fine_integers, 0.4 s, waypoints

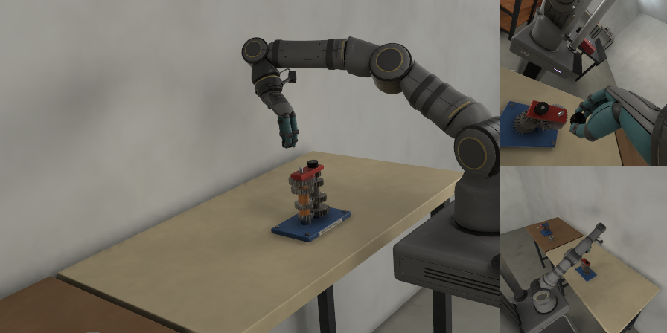R 478 110 210, 0 0 -100, -87 50 0, 17, tips 13 24 104, 20 53 106, 5 54 105. Base. Camera -443 1202 624, 66 -69 -31, -74 -66 -11
47809,10968,20962,15765,-27169,10,1705,1336,2385,10434,2024,5321,10572,469,5380,10469,0,0,0

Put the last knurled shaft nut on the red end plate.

44823,10653,17165,20344,-23926,-64,205,1505,4003,9922,1857,4363,10266,461,4779,10253,-4,-1,0
